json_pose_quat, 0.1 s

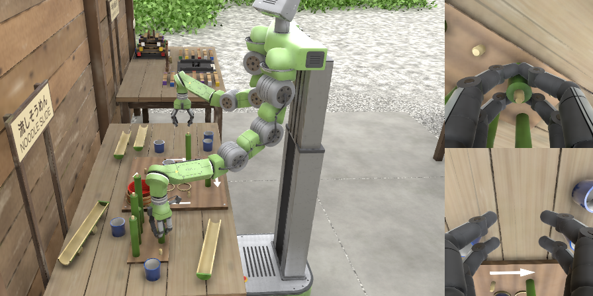R 440 -450 131, 0 0 -100, -100 0 0, 51, tips 19 -33 147, 18 34 146, -18 34 146, -18 -34 147. L 523 401 58, 0 0 -100, -50 87 0, 0, tips 19 5 145, 18 -6 145, -18 -6 145, -18 6 145. Base. Camera 422 1646 1086, -9 -88 -47, -100 8 3
{"right": {"position": [0.440, -0.450, 0.131], "rotation": [0.000, -0.705, 0.709, 0.000], "gripper": 0.051, "thumb": [0.019, -0.033, 0.147], "index": [0.018, 0.034, 0.146], "middle": [-0.018, 0.034, 0.146], "ring": [-0.018, -0.034, 0.147]}, "left": {"position": [0.523, 0.401, 0.058], "rotation": [0.000, 0.259, -0.966, 0.000], "gripper": 0.000, "thumb": [0.019, 0.005, 0.145], "index": [0.018, -0.006, 0.145], "middle": [-0.018, -0.006, 0.145], "ring": [-0.018, 0.006, 0.145]}, "base": [0.000, 0.000, 0.000]}

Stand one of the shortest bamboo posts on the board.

{"left": {"position": [0.523, 0.399, 0.086], "thumb": [0.019, -0.005, 0.140], "index": [0.018, 0.011, 0.136], "middle": [-0.018, 0.011, 0.137], "ring": [-0.018, -0.011, 0.136]}}
